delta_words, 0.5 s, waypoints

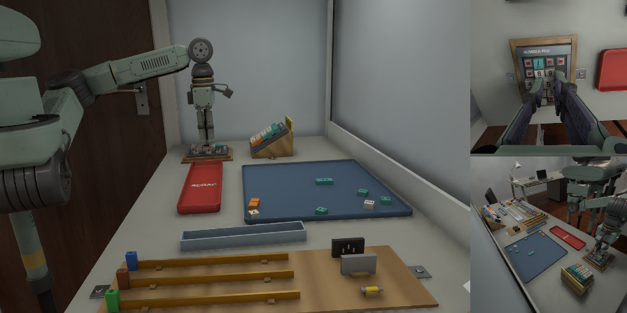R -96 223 968, 0 100 0, -5 0 -100, 16. Base. Camera 288, -2 29 96, 100 6 0

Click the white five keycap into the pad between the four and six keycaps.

R left 8 down 4 away 15 ccw 3 close 15 B500500500
